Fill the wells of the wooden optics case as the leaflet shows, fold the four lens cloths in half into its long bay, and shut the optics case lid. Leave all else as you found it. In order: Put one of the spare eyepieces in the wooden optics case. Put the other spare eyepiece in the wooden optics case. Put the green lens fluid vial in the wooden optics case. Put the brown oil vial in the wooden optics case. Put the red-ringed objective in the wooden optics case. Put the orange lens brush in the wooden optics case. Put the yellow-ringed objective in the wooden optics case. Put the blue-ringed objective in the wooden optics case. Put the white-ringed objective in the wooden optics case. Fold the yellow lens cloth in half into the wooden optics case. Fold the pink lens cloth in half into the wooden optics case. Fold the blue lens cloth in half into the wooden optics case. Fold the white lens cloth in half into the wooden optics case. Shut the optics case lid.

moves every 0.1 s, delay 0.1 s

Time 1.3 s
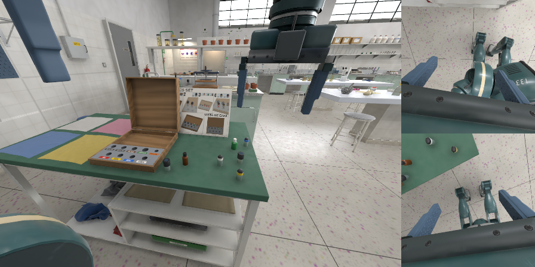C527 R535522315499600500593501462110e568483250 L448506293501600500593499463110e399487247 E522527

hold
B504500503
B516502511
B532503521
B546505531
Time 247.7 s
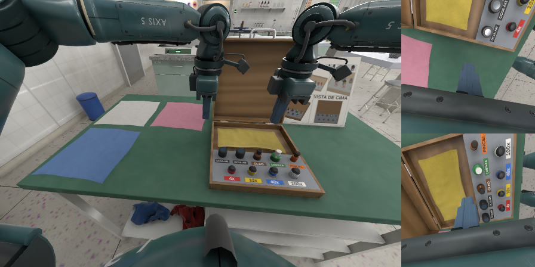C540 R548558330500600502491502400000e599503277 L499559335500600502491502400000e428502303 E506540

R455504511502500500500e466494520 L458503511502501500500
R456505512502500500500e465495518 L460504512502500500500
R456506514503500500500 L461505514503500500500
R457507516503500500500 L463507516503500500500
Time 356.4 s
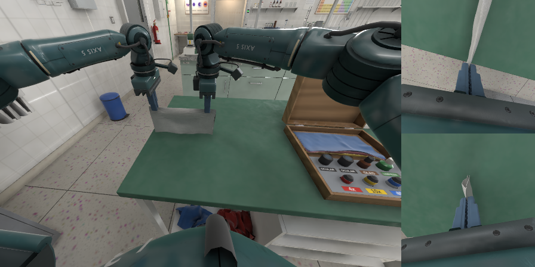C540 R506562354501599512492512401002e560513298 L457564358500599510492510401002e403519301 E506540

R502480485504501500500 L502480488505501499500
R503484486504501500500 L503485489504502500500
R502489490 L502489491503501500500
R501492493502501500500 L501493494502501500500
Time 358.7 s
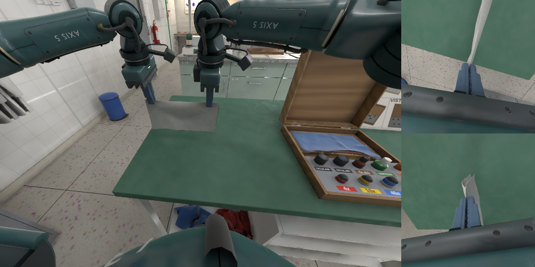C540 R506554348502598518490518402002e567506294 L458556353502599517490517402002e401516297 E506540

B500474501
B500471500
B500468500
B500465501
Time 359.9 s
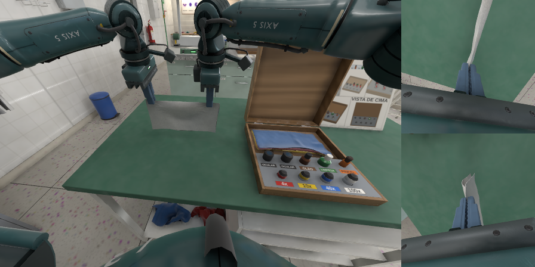C540 R506554348502598518490518402002e568506294 L458556353502599517490517402002e402516297 E506540

B500464501
B500466501
B500469501
B500471501
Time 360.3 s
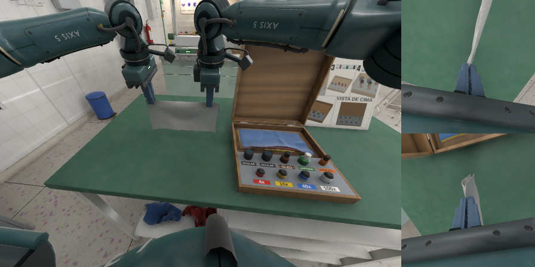C540 R506554348502598518490518402002e568506294 L458556353501599517490517402002e401516297 E506540

B500475500
B500478500
B500482500
B500485501
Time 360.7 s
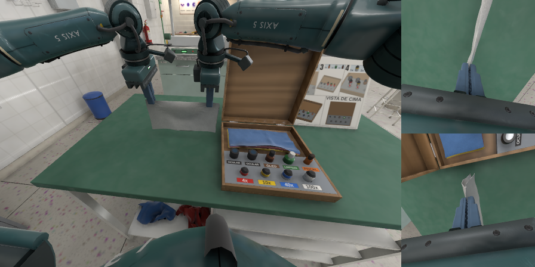C540 R506554348502598518490518402002e567506294 L458556353501599517490517402002e401516297 E506540

B500490500
B500494500
R500500500
hold
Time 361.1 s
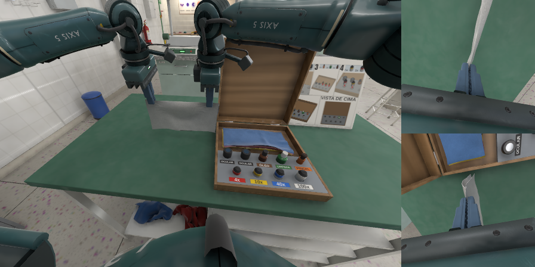C540 R506554348502598518490518402002e566506294 L458556353501599517490517402002e400516297 E506540

hold
hold
hold
R506500500 L506499500
R513499500501500500500 L513499501501500500500
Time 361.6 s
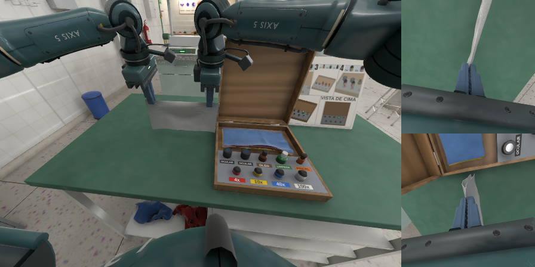C540 R507554348502598518490518402002e567506294 L458556353502599517490517402002e400516298 E506540

R522498500 L522499501502501500500
R527498501501501500500 L527498502502501500500
R529499501501501500500 L530498502502500500500
R530499501502500499500 L530498502502500500500
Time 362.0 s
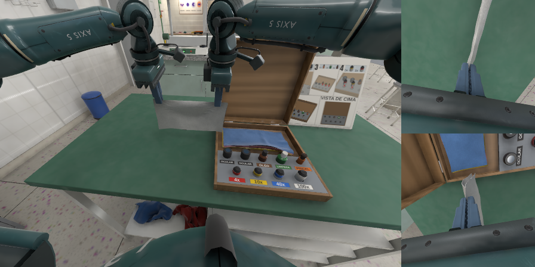C540 R516554348502598519489520403002e576506292 L468555354502598519490519402002e407515301 E506540

R530499501 L530498502502501499500
R530499501501500500500 L529498502502501499500
R530499502501501500500 L529499503
R530499502 L530500503502500500500
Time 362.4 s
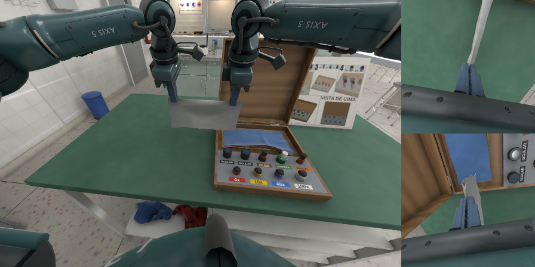C540 R529553348502598522489522403002e586507288 L480554354503598521489522403002e416513305 E506540

R530500502501500499500 L530500502
R530500501 L530500502
R530500501501500500500 L530500502501500500500
R530500502501500500500e519501488 L530500502502500500500
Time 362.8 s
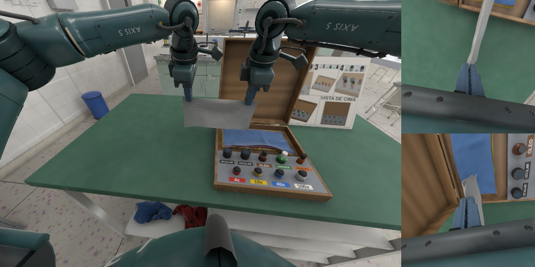C540 R541553349503597523489523403002e595508284 L493554355502597523489523403002e427512308 E506540

R530501502502500500500 L530500502
R529500502 L529501502
R530501503 L529502502501500499500
R530501504 L530501503
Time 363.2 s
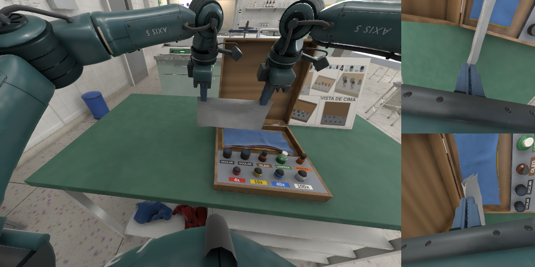C540 R553554349502597525489525404002e602510280 L505555356502597524489524404002e439512309 E506540

R530502504501501499500 L530501504
R530502504 L530501505501500500500
R529503506 L529502507
R528504508500500500500 L528504509
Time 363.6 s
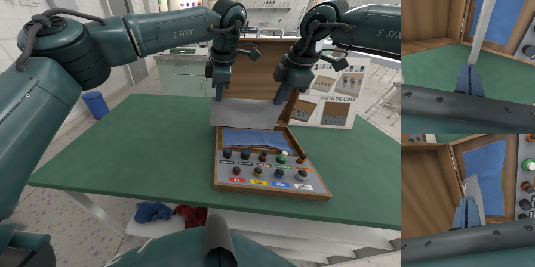C540 R566554351503597526489526404002e607513276 L518555358503597525489525404002e452513309 E506540

R527506511 L527506511
R525508513 L524508513
R518510514 L518510514
R511512514 L511511513
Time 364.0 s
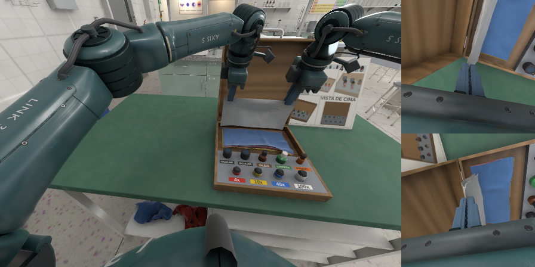C540 R577557356503597525489526404002e609516276 L528558362503597525490525404002e466517307 E506540

R505511511 L505510511
R502507507 L502507508
R500504503
hold
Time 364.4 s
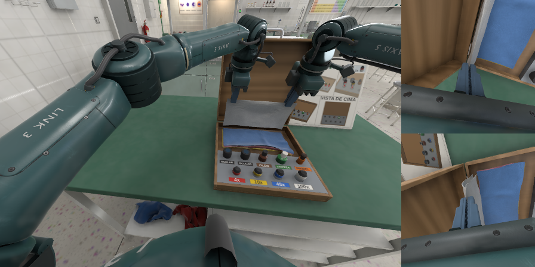C540 R579561360503597526489526404002e608518278 L531562366503597525490525404002e470520306 E506540

R500500500 L500500500
hold
hold
hold
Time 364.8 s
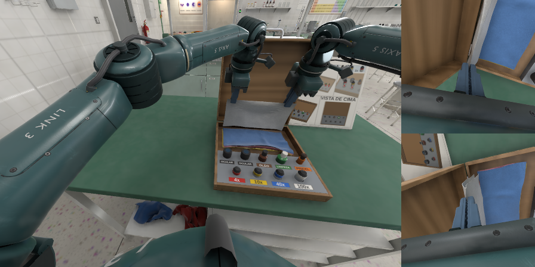C540 R579561360503597526489526404002e608518278 L531562366503597525490526404002e470520306 E506540

hold
hold
hold
hold
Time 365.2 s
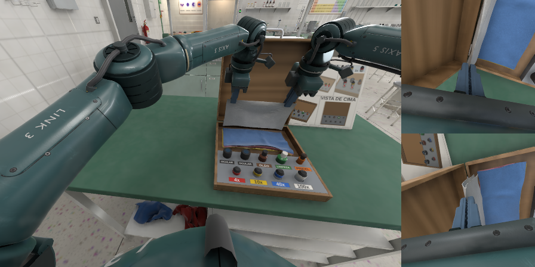C540 R579561360503597526489526404002e608518278 L531562366503597525490526404002e470520306 E506540

hold
R500502501 L500502501
R500504502 L500504502
R500507501500499500500 L500508501500501500500
R500509500 L500510500
